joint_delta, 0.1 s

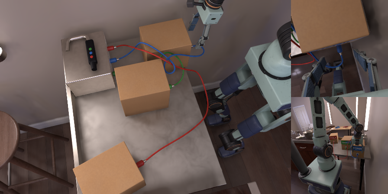R joints 14 3 -36 137 22 33 -65, 292 -230 984, 23 -1 -97, -3 -100 0, 90. Torso joints 370. Base. Camera 638 401 1853, -7 -42 -90, -97 25 -4

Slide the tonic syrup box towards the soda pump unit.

R504514503499520493483500 B500500500
